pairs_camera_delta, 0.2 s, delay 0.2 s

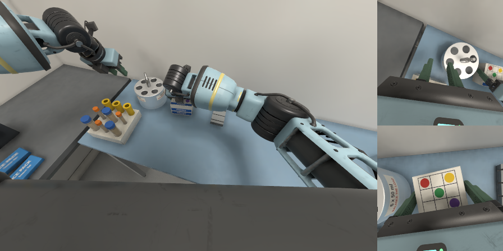R -26 -131 614, 7 8 99, 99 11 -8, 110. L -286 -221 521, 6 7 100, 99 10 -7, 35. Base. Head 1 57. Camera 496, 0 -55 -84

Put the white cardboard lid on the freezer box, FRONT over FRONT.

R: position x=+2 y=-17 z=-33 rotation rx=+0.0 ry=-0.1 rz=+0.1 | L: position x=+0 y=+0 z=+0 | base forward=+0 left=+0 turn_left=+0.0
